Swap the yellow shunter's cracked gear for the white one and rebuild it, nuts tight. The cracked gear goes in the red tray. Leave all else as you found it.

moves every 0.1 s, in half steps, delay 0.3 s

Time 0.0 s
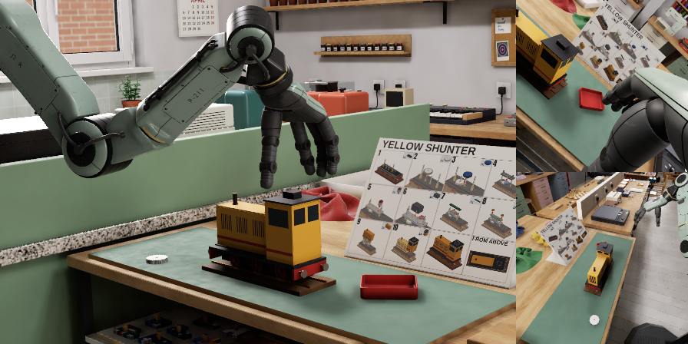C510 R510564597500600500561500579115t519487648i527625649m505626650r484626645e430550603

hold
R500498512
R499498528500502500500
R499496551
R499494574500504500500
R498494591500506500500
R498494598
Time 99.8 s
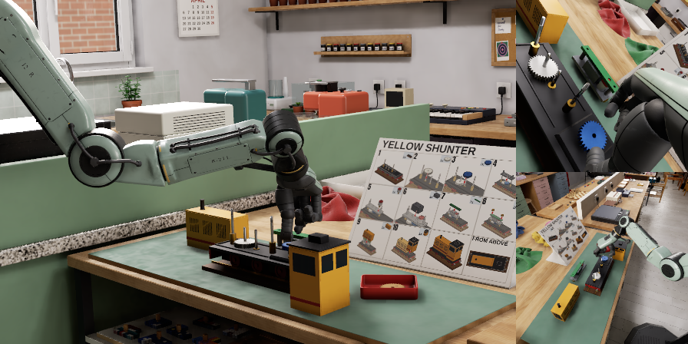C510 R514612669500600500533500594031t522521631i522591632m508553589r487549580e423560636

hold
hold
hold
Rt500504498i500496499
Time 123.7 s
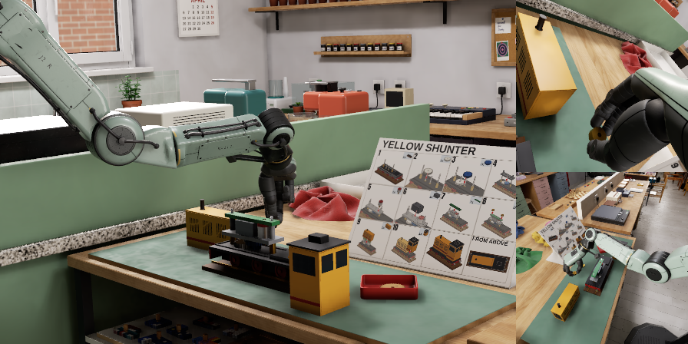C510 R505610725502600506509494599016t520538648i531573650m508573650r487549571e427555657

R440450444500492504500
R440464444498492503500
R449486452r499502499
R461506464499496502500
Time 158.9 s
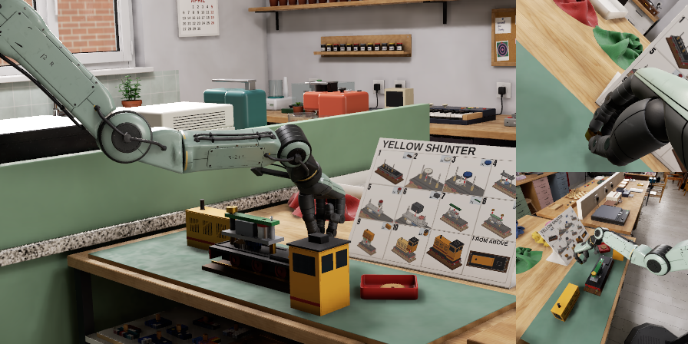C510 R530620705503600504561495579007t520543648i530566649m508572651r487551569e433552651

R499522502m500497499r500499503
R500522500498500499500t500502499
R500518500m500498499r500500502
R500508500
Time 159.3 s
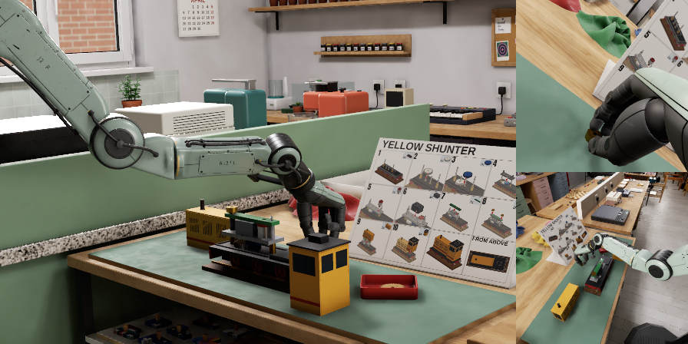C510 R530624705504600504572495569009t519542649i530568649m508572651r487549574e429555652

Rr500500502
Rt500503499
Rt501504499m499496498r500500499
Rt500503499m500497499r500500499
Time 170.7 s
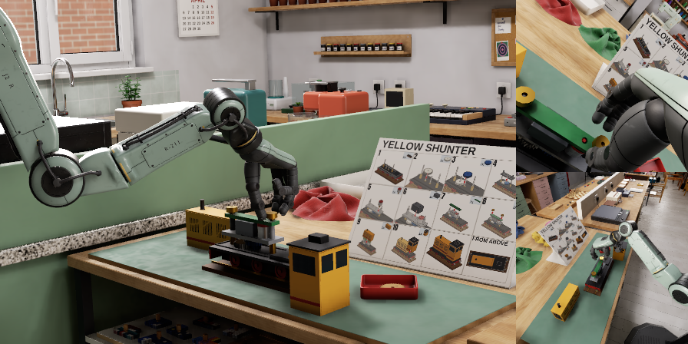C510 R502598685504600504573495568032t518529649i531581650m508581650r487548580e402570641

R547500451
R547502454m500494499
R538500488
R521500527i499496499m500499500
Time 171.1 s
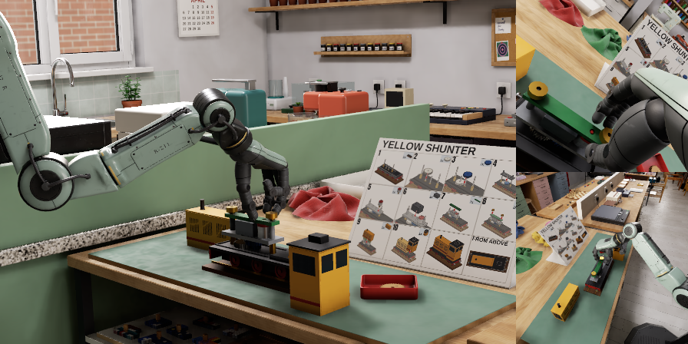C510 R499598681504600504573494568032t520532649i531581650m509586651r487548580e399571639

R498498541
R479500539m500501500
R471500532t501500500
R467500531t505503500
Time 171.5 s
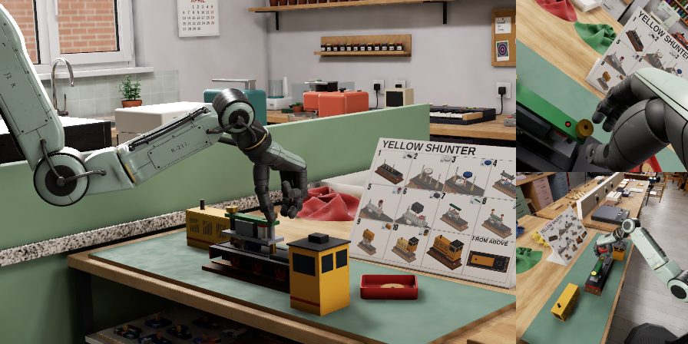C510 R508598678503600504573495568029t520532649i531581650m508580650r487548580e406569639

R460500515t505505499
R460500492
R490500470t500501500
R526500457i500501500
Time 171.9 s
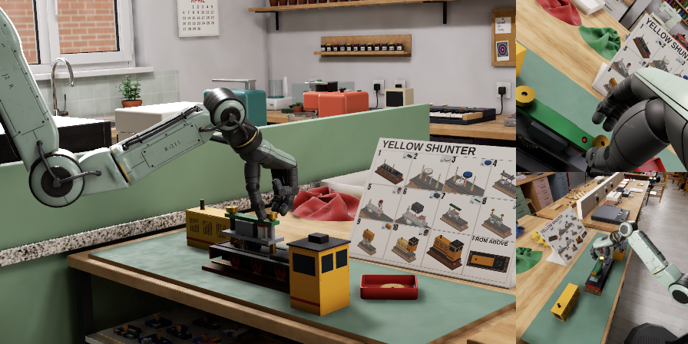C510 R502598685504600504573495568032t518529649i531580650m508581650r487548580e402570641

R545500450
R547502454m499494498
R538500488i499497500
R522500525m500499500
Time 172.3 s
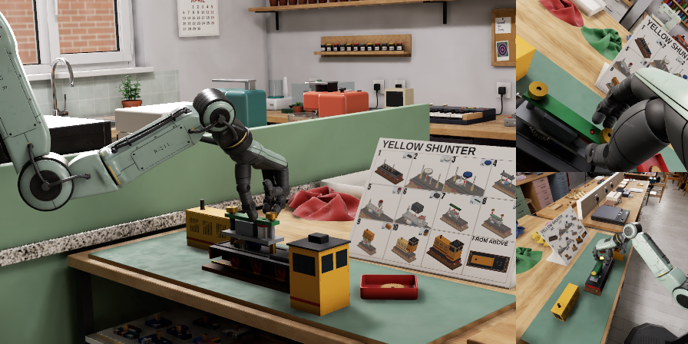C510 R499598681504600504573494568032t520532649i531580650m509586651r487548580e399571639

R499498539
R479500539m500501500
R470500533t501500500
R467500531
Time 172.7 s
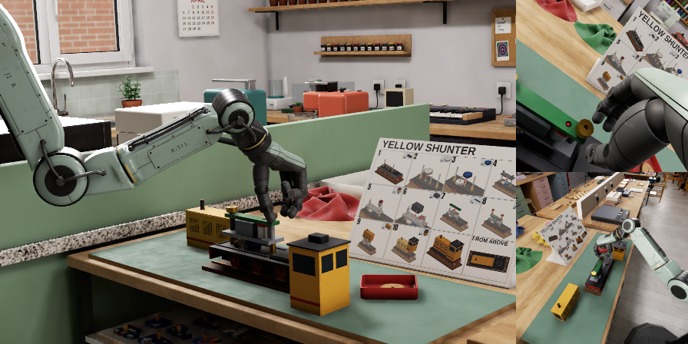C510 R508598678503600504573495568029t520532649i530581650m508580649r487548580e406569639

R463500515t505505499
R460500492t502503500
R490500470t500501500
R525500456
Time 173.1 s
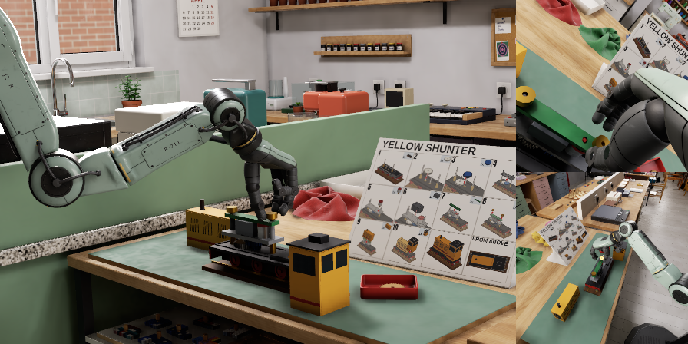C510 R502598685504600504573495568032t519530649i530580650m508581649r487548580e402570641

R545500450
R547502454m499494499
R538500488
R522500525i500496499m500499500
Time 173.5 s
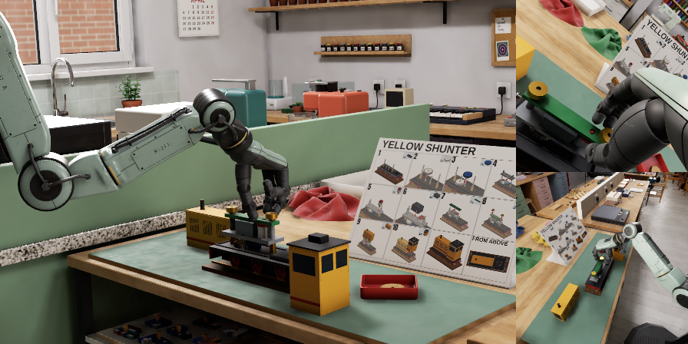C510 R499598681504600504573494568032t520532649i530580650m509586651r487548580e399571639

R499498539
R481500535m500501500
R483500520t501500500i500501500
hold
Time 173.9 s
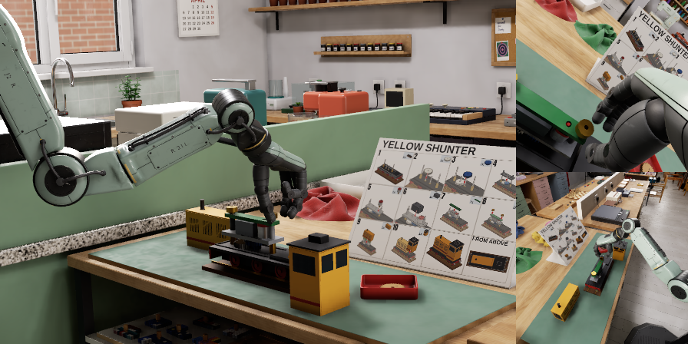C510 R507598678503600504573495568029t520532649i530581650m508580650r487548580e406569639

Rt505504499
Rt505505499
Rt505506499
hold
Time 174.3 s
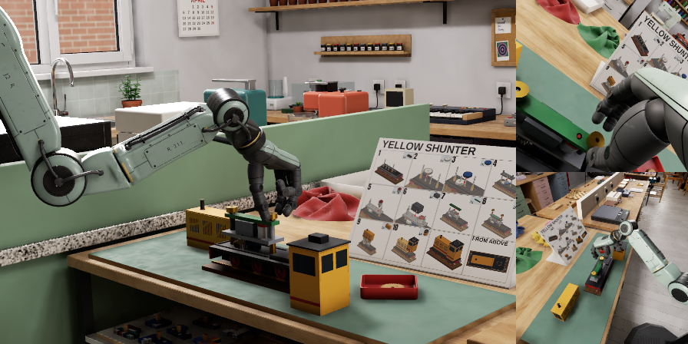C510 R505598682504600503573495568034t517528649i531581650m508581650r487548580e404569640

Rt504508499
Rt504508499
Rt504508499
Rt503509499
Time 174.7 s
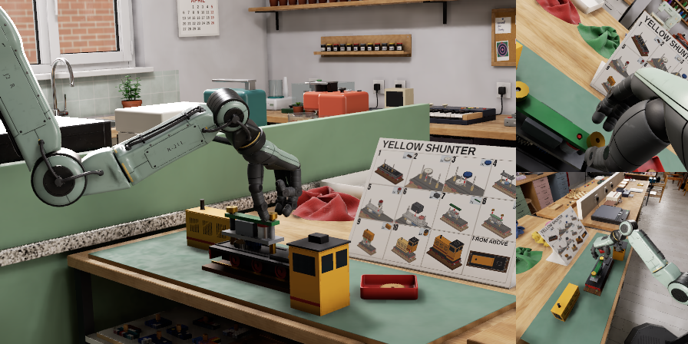C510 R504598682503600503573495568034t519528649i531581650m508581650r487548580e404569640

hold
Rt503510498
Rt502510498
R494498513t502510498
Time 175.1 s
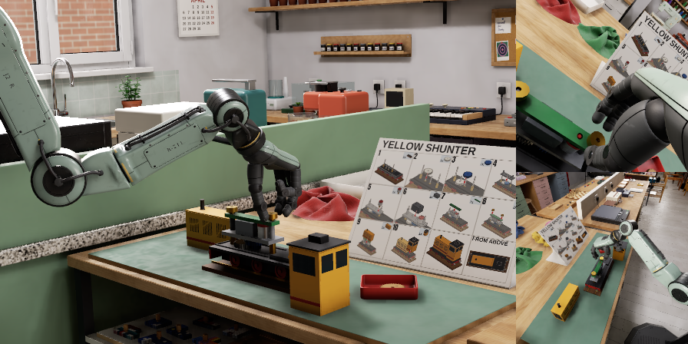C510 R504598682503600503573495568033t520529649i531581650m508581650r487548580e403569640

R483498527t502510498
R469500521t502510498
R458500500
R478500475t498497501
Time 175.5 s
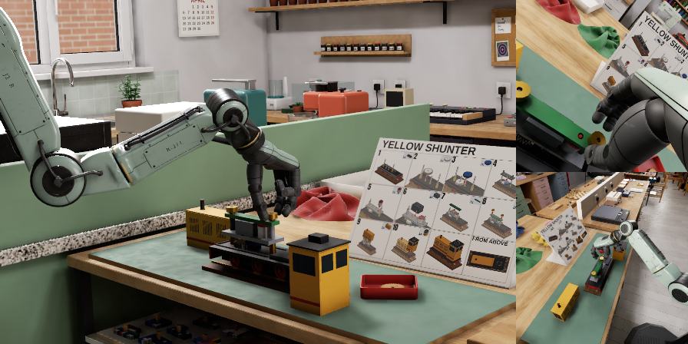C510 R504598683503600503573495568032t520530649i531581650m508581650r487548580e403569640

R516500458t497493501
R541500452
R548502450m499494499
R540500478m500495499
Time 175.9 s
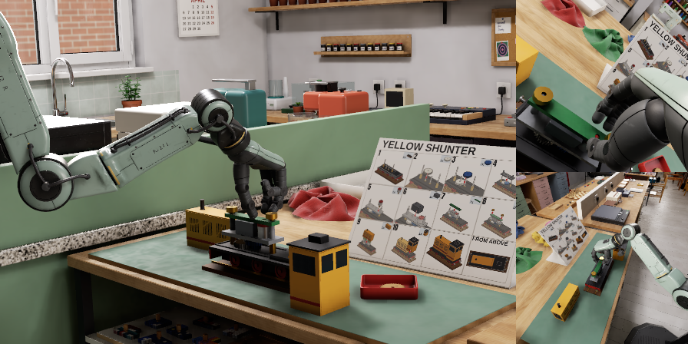C510 R497598683504600504573495568023t522539647i531581650m508582650r487548580e397571639

R527498517i499495499m500499499
R507498537m500501500
R485500540i500499500m500501500
R472500534
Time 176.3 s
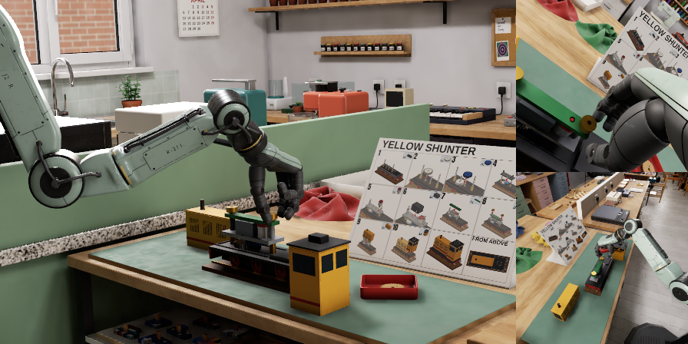C510 R506598676503600504573495568030t519532648i531582650m508580650r487548580e404569638

R467500534t504502500
R464500520t506505500
R459500498
R480502476t501501500
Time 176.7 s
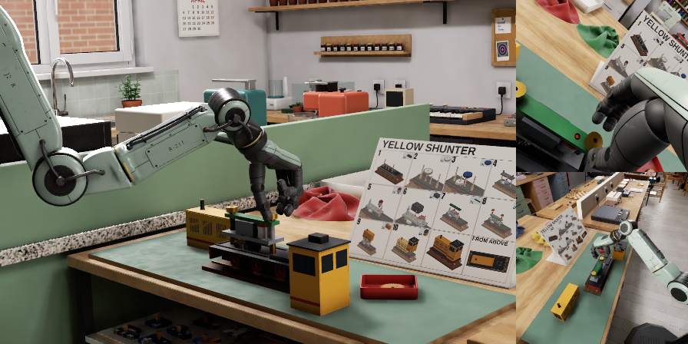C510 R504598683503600503573495568034t515527649i531580650m508581650r487548580e403569640

R515500460t499500500
R541500452
R548502450m499495499
R540502478
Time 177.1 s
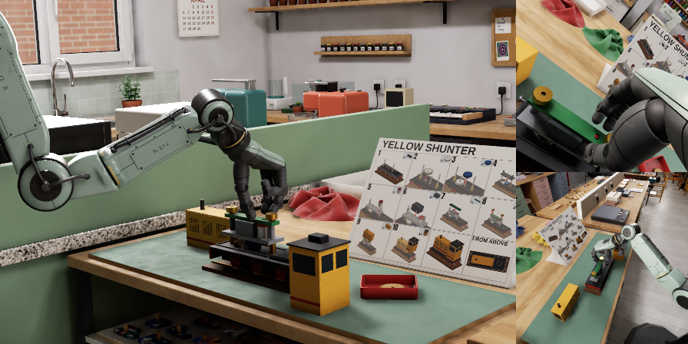C510 R497598683504600504573495568029t521532648i531580650m508581650r487548580e397571639

R527500517
R507498537
R483498539
R472500534
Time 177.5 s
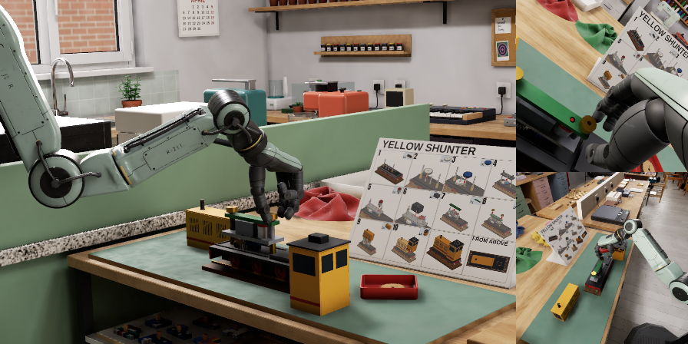C510 R506599676503600504573495568030t520532648i531582650m508581650r487548580e404569638

R467500534t504502500
R464498520t506505500
R459500498
R480502476t500501500
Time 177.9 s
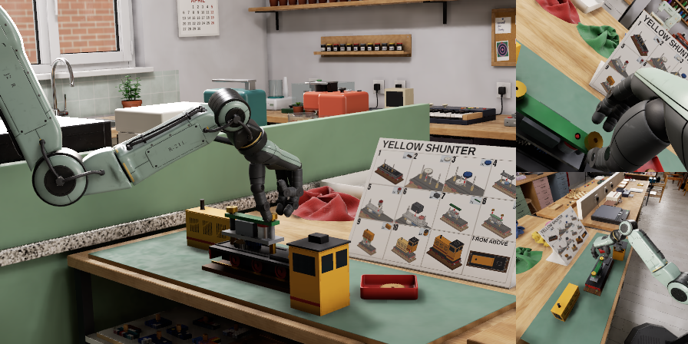C510 R504598683503600503573495568034t515527649i531580650m508580650r487548580e403569640

R516500458
R539500451
R548502450
R540502478m500496499
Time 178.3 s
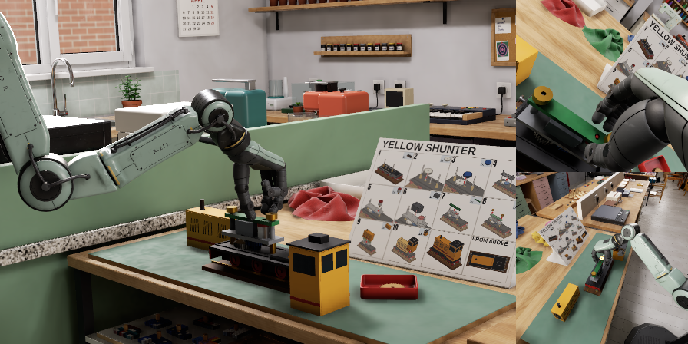C510 R497598683504600504573495568029t521532649i531580650m508581650r487548580e397571639

R528500515
R507498537m500501500
R483498539m500501500
R472500534
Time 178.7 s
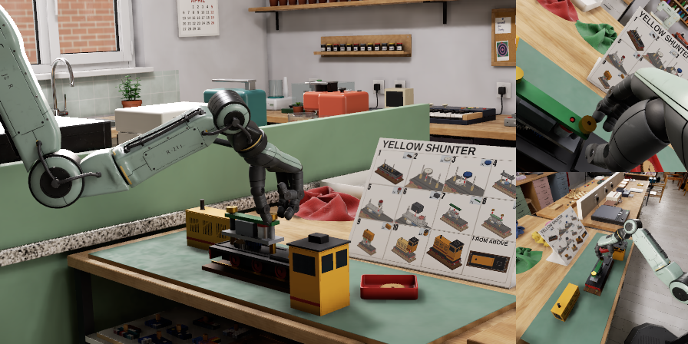C510 R506599676503600504573495568030t520532649i531582650m508580650r487548580e404569638

R467500534t504502500
R464498520t505505500
R459500498t503504499
R480502476t500501500
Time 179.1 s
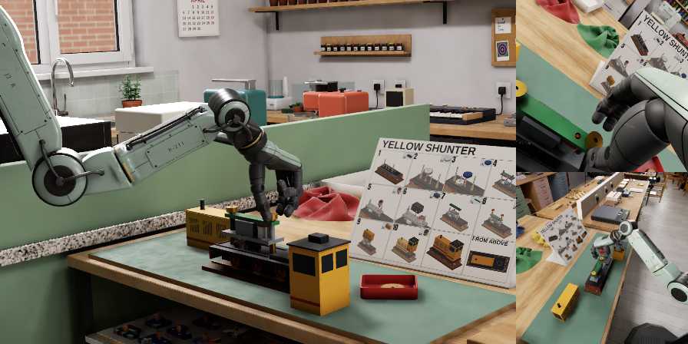C510 R504599683503600503573495568034t515527649i531580650m508581650r487548580e403569640

R515500460
R541500452
R548502450m499495499
R540502478m499495499
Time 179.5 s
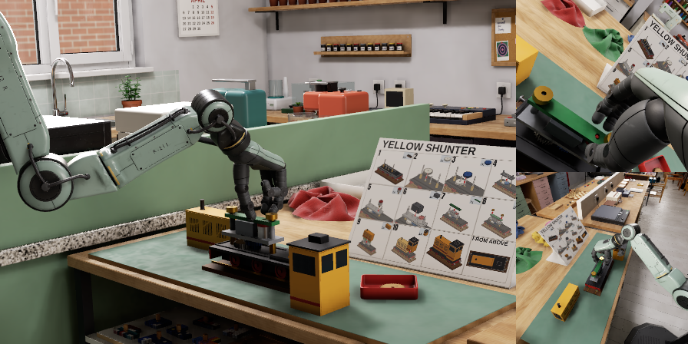C510 R497599683504600504573495568029t520532649i531580650m508581650r487548580e397571639

R527500517m500499500
R507498537
R483498539
R472500534
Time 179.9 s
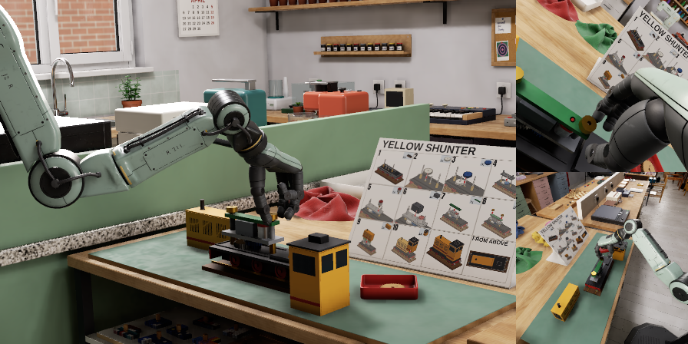C510 R506599676503600504573495568030t520532649i531582650m508581650r487548580e404569638

R468500532
R464498520t505505499
R458500500t504505499
R480502476t501501500
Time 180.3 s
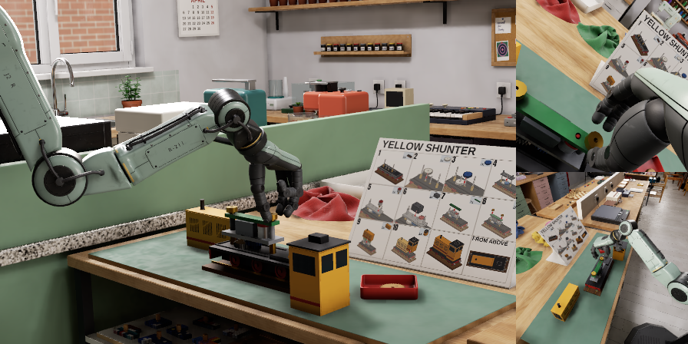C510 R504599683503600503573495568034t515527649i531580650m508581650r487548580e403569640

R516500458
R541500452t499499500
R548502450m499495498
R540500478
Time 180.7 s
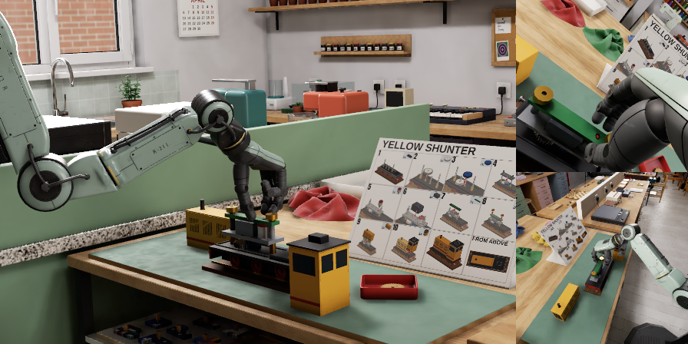C510 R497599683504600504573495568029t521533648i531580650m508581650r487548580e397571639

R527500517
R506498536
R483500539
R474500535
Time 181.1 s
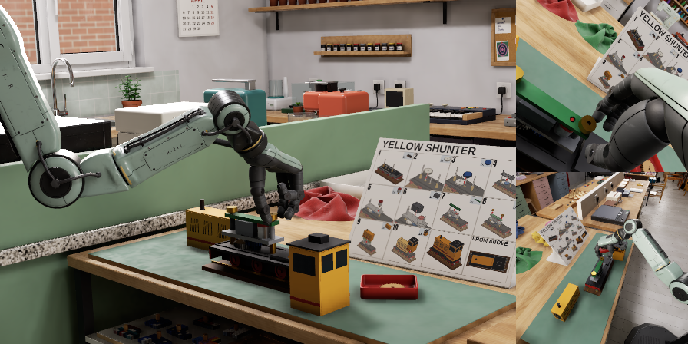C510 R506599676503600504573495568030t520532649i531582650m508581650r487548580e404569638

R470500533
R464498520t504505500
R456500499t503505500
R480502476t500501500
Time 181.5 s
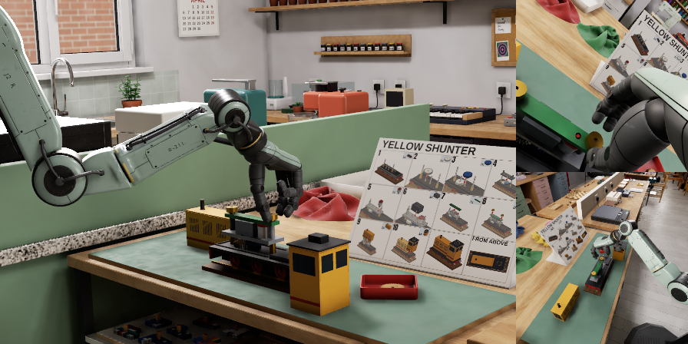C510 R504599683503600503573495568034t516527649i531580650m508580649r487548580e403569640

R516500458
R541500452
R548502450
R540502478
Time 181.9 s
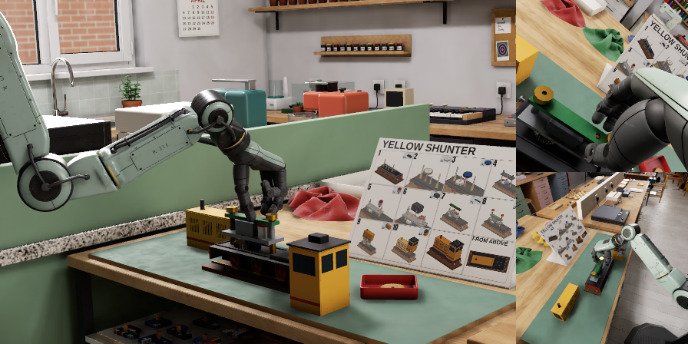C510 R497599683504600504573495568029t520532649i531580650m508581649r487548580e397571639

R528500515
R506498536
R483498539
R483498524
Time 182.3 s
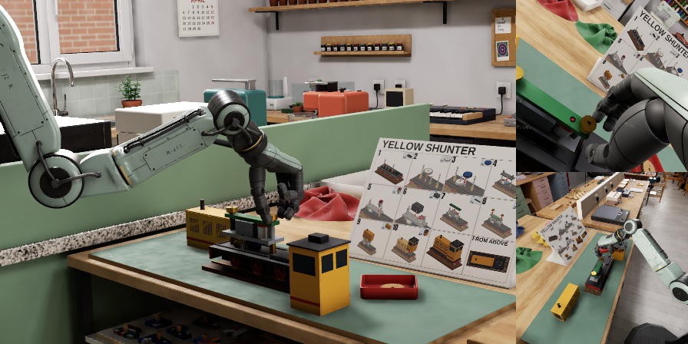C510 R506599676503600504573495568030t519532649i531581650m508581649r487548580e404569638

R491500511
Rt505504500
Rt506505500
Rt506506499
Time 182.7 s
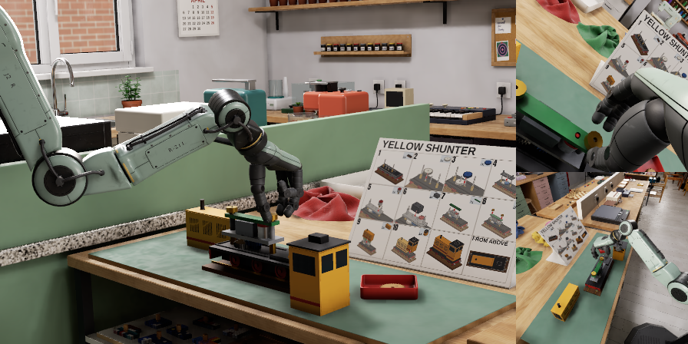C510 R505599682504600503573495568033t515528649i531580650m508581649r487548580e404569640

R491500515t507507499
R479498527
R464498520t507509499
R456500499t503506499
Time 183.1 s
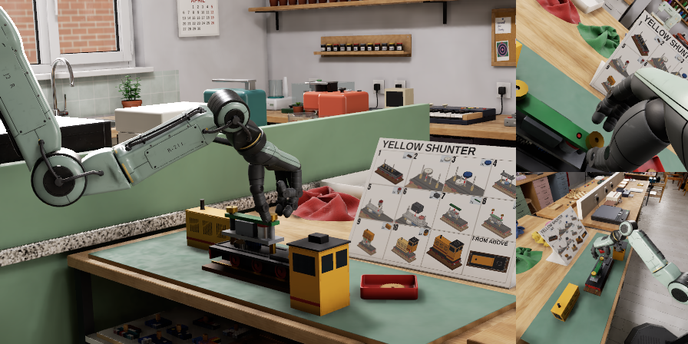C510 R505599682504600503573495568034t516528649i531580650m508581649r487548580e404569640

R481502474t498499500
R516500458500500500500t497497501
R541500453t496496501
R548502450
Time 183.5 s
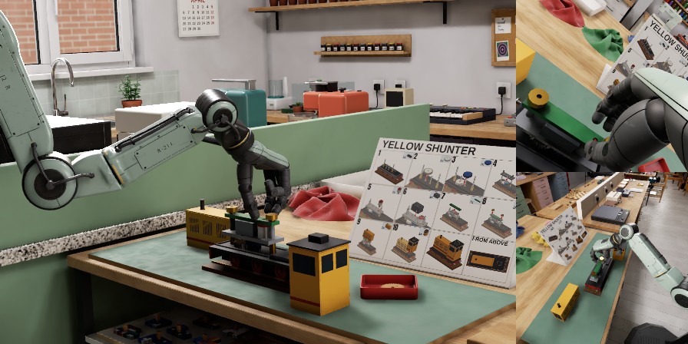C510 R498599685504600503573495568026t523535648i531580650m508581649r487548580e398571640

R540500478t499499500m500496500
R528498515m500499500
R506498536
R483500539m500501500
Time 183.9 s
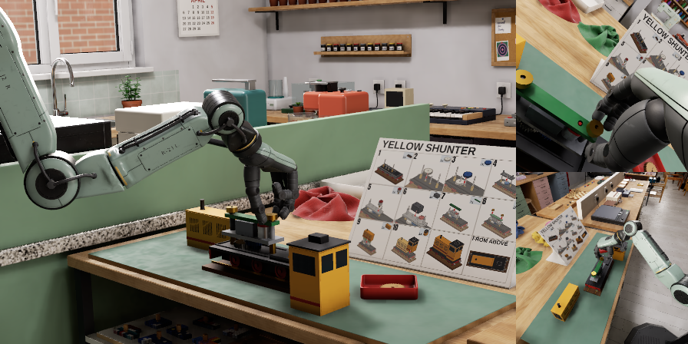C510 R504599676504600504573495568032t520532649i532585651m508581650r487548580e402570638

R476500520
R476500497
R486500489500478500500t503504499
R494502494500448500500
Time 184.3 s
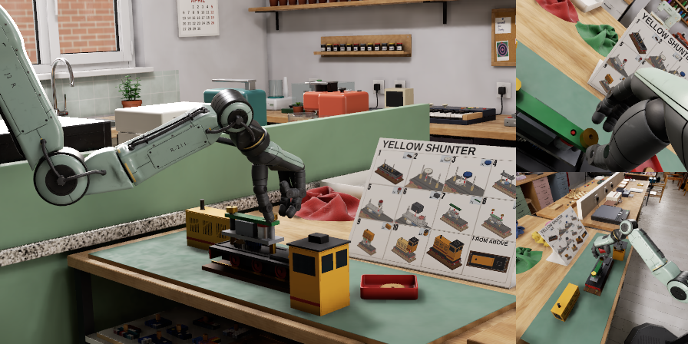C510 R506599681504600503573495568032t517529649i531580650m508580650r487548580e404569640

R503500499500432500500t500501500
R506500499501424503500t500499500
R504500498501418503500
R503498499500426500500
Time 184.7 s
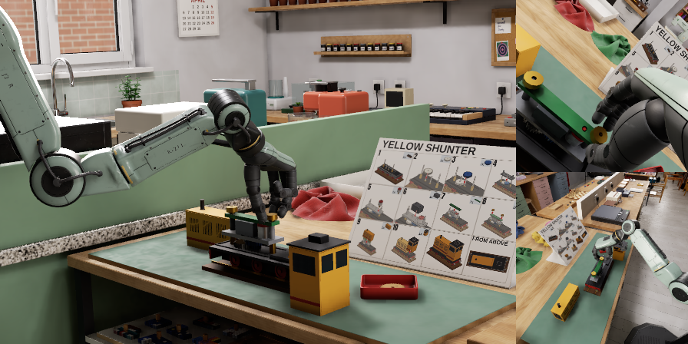C510 R502599681504600504559495580029t519532648i531580650m508581650r487548580e405569639

R501498498500458500500
R500498500501486503500
hold
hold
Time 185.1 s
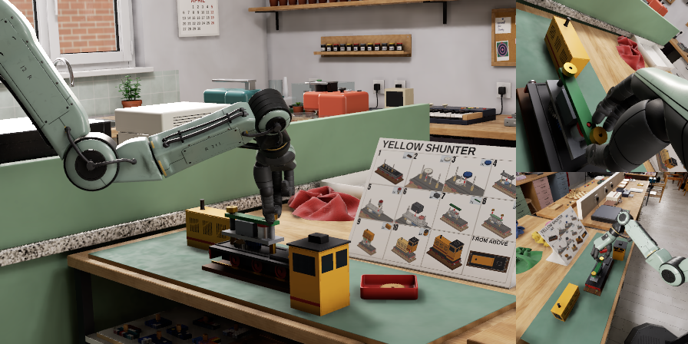C510 R503599681501600505506495600030t519531648i531580650m508581650r487548580e422561639

R500500500500502500500t500502500i500497500m500498500
Rt500505500i500494500m500494500
R500500500500504500500t500508500i500491500m500491500
Rt500510500i500495500
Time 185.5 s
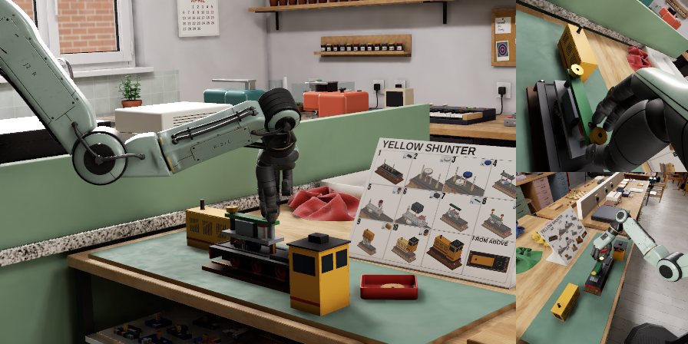C510 R503599681500600505500495600030t519531648i531580650m508581650r487548580e424560639

R500500500500502500500t500499500i500494500m500495500
R500500500500508500500t501504499i499497499m500497499
R497502501500538500500t502515495i498492497m499492496r500500497
R494502501500568500500t503527491i498488495m499488494r500500496
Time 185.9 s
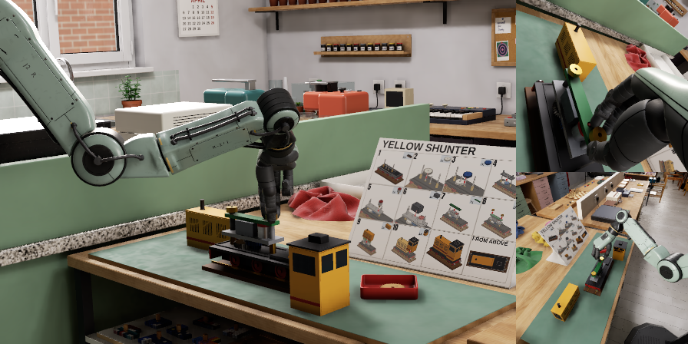C510 R503599680500600506502494600019t519536649i531573650m508574650r487548580e423560639

R493500500499578497500t503528489i498488495m499487493
R494500501499578497500t505528490i498488496m499485493r500500496
R498498503501576498500t508526491
R498498503501570498500m500483493r500500497
